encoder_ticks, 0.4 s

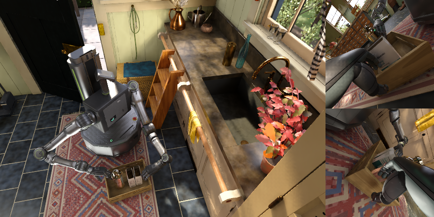R joints -37 55 133 -122 32 135, 323 -409 108, 41 -8 -91, 55 81 18, 62, tips 18 16 148, 25 96 149, 5 96 149, -15 108 145, -33 113 127. L joints 52 -14 42 -127 94 81, 601 -167 105, -9 -32 -94, 53 78 -32, 63, tips 18 -14 148, 25 -94 149, 4 -95 150, -15 -95 145, -33 -98 130. Torso joints 30. Camera 1153 -748 1798, -39 56 -73, 81 58 1
1629,2674,3566,655,2411,3582,62,18,16,148,25,96,149,5,96,149,-15,108,145,-33,113,127,2638,1894,2529,606,3120,2970,63,18,-14,148,25,-94,149,4,-95,150,-15,-95,145,-33,-98,130,30

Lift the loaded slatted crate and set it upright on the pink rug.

1596,2863,3551,920,2296,3485,65,18,14,148,25,97,149,5,98,149,-15,105,145,-33,112,128,2637,1892,2612,612,3169,3038,66,18,-14,148,25,-97,149,4,-98,149,-15,-98,145,-33,-100,130,30
